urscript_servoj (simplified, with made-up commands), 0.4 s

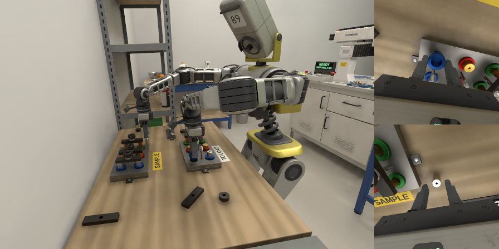R joints 93 23 -105 66 -82 78 41, 558 -152 63, 0 0 -100, 0 -100 0, 38. L joints 97 35 -107 118 89 -76 82, 363 103 63, 0 0 -100, 0 -100 0, 39. Torso joints 424. Base. Camera 494 814 440, -14 -93 -33, -99 17 -4
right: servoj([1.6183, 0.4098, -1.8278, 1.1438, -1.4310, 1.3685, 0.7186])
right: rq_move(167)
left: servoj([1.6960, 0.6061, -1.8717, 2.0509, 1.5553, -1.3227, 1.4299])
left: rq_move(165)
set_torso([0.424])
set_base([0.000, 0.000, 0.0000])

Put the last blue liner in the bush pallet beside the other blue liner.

right: servoj([1.6097, 0.4106, -1.8308, 1.1493, -1.4375, 1.3580, 0.7247])
left: servoj([1.6840, 0.6054, -1.8786, 2.0506, 1.5397, -1.3147, 1.4332])
left: rq_move(188)
set_base([0.000, 0.000, 0.0001])
